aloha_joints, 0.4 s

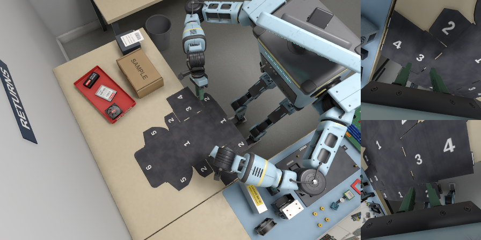R joints 85 56 -68 125 79 -67 69, 431 -150 880, 12 47 -88, -6 -88 -48, 30. L joints 105 36 -81 88 97 -96 77, 505 180 893, -27 -13 -96, 42 -91 0, 48. Torso joints 408. Base. Camera 789 270 1958, -18 -31 -94, -87 50 0
[1.829, 0.636, -1.412, 1.536, 1.700, -1.673, 1.337, 0.43, 1.487, 0.972, -1.192, 2.174, 1.373, -1.175, 1.202, 0.27, 0.408, 0.000, 0.000, 0.000]

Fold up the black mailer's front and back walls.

[1.822, 0.608, -1.353, 1.287, 1.882, -1.763, 1.458, 0.43, 1.176, 1.277, -1.118, 2.310, 1.510, -0.593, 0.983, 0.27, 0.408, 0.000, 0.000, 0.000]
